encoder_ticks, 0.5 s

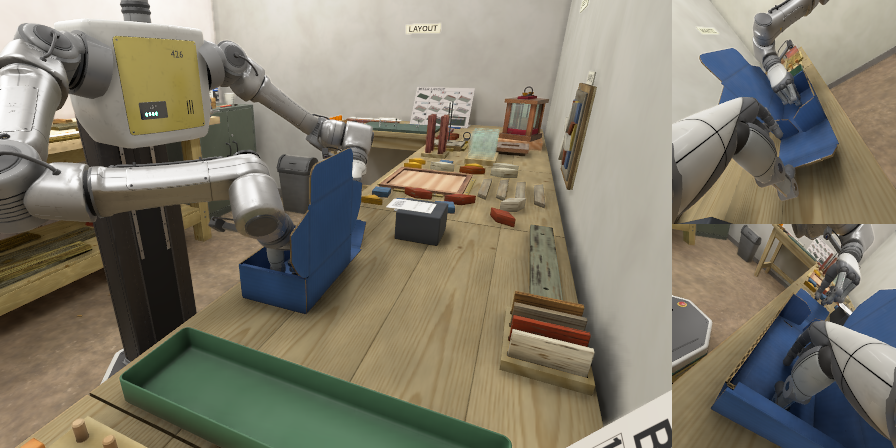R joints 49 42 -55 94 95 -65 -55, 591 -97 8, -1 5 -100, -21 98 5, 16, tips 16 28 123, 17 74 125, 7 47 80, -11 44 72. L joints 25 48 -35 120 69 -52 -16, 558 135 64, 11 -25 -96, -38 89 -27, 31, tips 14 -17 122, 17 -81 123, 7 -47 81, -11 -44 71. Torso joints 741. Base. Camera 1046 -610 407, -52 77 -37, 83 56 0
2610,2524,1424,3119,3133,1307,1427,16,16,28,123,17,74,125,7,47,80,-11,44,72,2335,2600,1648,3416,2829,1455,1871,31,14,-17,122,17,-81,123,7,-47,81,-11,-44,71,741,0,0,2048

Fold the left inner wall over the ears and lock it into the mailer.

2601,2517,1419,3101,3131,1311,1410,25,14,20,128,16,75,128,7,47,80,-11,44,71,2296,2630,1669,3399,2895,1497,1794,20,16,-28,121,17,-81,124,7,-47,81,-11,-43,70,740,0,0,2048
